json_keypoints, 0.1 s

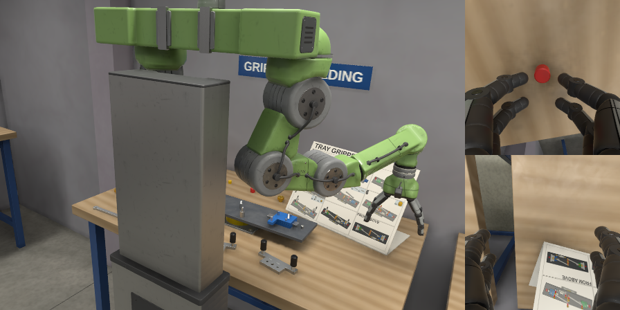R 425 -399 1010, 0 0 -100, -9 100 0, 126, tips 18 -74 147, 18 74 147, -18 74 147, -18 -74 147. L 463 590 884, 0 0 -100, -96 26 0, 36, tips 18 26 147, 18 -26 146, -18 -26 147, -18 26 147. Base. Camera -681 -517 1534, 80 50 -32, 54 -84 4
{"right": {"points": [425.2, -399.5, 1130.4, 431.7, -472.2, 1010.3, 418.6, -326.7, 1010.4], "thumb": [18.4, -73.8, 146.7], "index": [18.4, 73.7, 146.7], "middle": [-18.4, 73.7, 146.7], "ring": [-18.4, -73.7, 146.7]}, "left": {"points": [463.3, 589.7, 1003.9, 435.8, 597.2, 884.0, 490.1, 582.3, 883.8], "thumb": [18.5, 26.3, 146.7], "index": [18.4, -25.9, 146.3], "middle": [-18.4, -26.2, 146.5], "ring": [-18.4, 25.8, 146.8]}, "base": [0.0, 0.0, 0.000]}

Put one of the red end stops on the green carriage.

{"right": {"index": [18.4, 73.6, 146.7], "middle": [-18.4, 73.6, 146.7]}, "left": {"points": [463.2, 589.2, 992.7, 436.0, 596.9, 872.7, 490.5, 582.0, 872.7], "thumb": [18.5, 26.5, 146.7], "index": [18.4, -26.5, 147.1], "middle": [-18.4, -25.7, 147.0], "ring": [-18.4, 26.1, 146.8]}, "base": [0.0, -0.1, 0.000]}
